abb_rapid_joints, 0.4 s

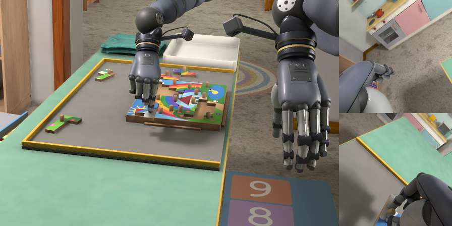R joints 58 49 -79 100 88 -49 -37, 480 -131 88, 0 0 -100, 19 98 0, 2, tips 15 33 124, 16 56 126, 7 44 71, -10 41 63, -22 39 56. L joints 82 86 -90 135 55 -109 127, 359 430 231, 0 0 -100, -17 -99 0, 96, tips 15 12 123, 21 -106 124, 4 -106 125, -13 -107 122, -28 -104 102. Torso joints 721. Base. Camera 707 1185 595, -19 -91 -37, -98 19 5
T_ROB_R: MoveAbsJ [57.9,48.9,-78.8,100.3,88.4,-49.1,-37.2], vmax, fine, tool0;
T_ROB_R: g_MoveTo 2.4;
T_ROB_R: Set_thumb [15.0,32.6,124.2];
T_ROB_R: Set_index [15.9,56.1,126.3];
T_ROB_R: Set_middle [6.7,44.0,70.7];
T_ROB_R: Set_ring [-10.0,40.9,62.7];
T_ROB_R: Set_little [-21.5,39.3,56.5];
T_ROB_L: MoveAbsJ [82.3,85.9,-89.9,135.4,55.3,-108.5,126.6], vmax, fine, tool0;
T_ROB_L: g_MoveTo 96.0;
T_ROB_L: Set_thumb [15.0,12.0,123.1];
T_ROB_L: Set_index [21.1,-105.7,124.2];
T_ROB_L: Set_middle [4.0,-106.2,125.3];
T_ROB_L: Set_ring [-12.5,-106.9,121.5];
T_ROB_L: Set_little [-28.1,-104.4,102.2];
Set_torso [721.0];
Set_base [0.0,0.0,0.0];

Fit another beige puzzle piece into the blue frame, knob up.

T_ROB_R: MoveAbsJ [55.8,56.5,-79.9,108.7,72.5,-42.1,-11.5], vmax, fine, tool0;
T_ROB_R: g_MoveTo 0.0;
T_ROB_R: Set_thumb [15.1,36.4,123.4];
T_ROB_R: Set_index [16.4,52.1,125.2];
T_ROB_R: Set_middle [6.7,44.0,70.8];
T_ROB_R: Set_ring [-10.0,41.0,62.9];
T_ROB_R: Set_little [-21.2,39.2,57.0];
T_ROB_L: MoveAbsJ [82.2,85.9,-90.0,135.4,55.1,-108.4,126.7], vmax, fine, tool0;
